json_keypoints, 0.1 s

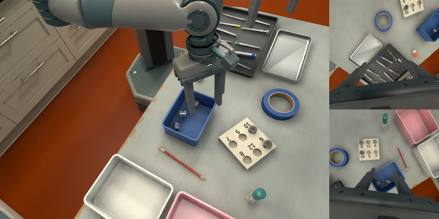R 766 -97 157, 20 0 -98, 0 -100 0, 66. L 596 203 217, 0 0 -100, 0 -100 0, 128. Camera 1022 -264 657, -50 11 -86, 37 93 -10
{"right": {"points": [742.0, -97.2, 274.6, 766.0, -54.3, 156.9, 765.7, -140.6, 157.1]}, "left": {"points": [596.6, 203.3, 337.5, 596.5, 129.5, 217.4, 596.4, 277.5, 217.6]}}

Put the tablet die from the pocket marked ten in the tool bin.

{"right": {"points": [765.0, -41.4, 257.5, 796.7, -5.0, 141.7, 796.4, -78.2, 141.7]}, "left": {"points": [596.6, 203.3, 337.4, 596.5, 129.4, 217.3, 596.4, 277.4, 217.5]}}
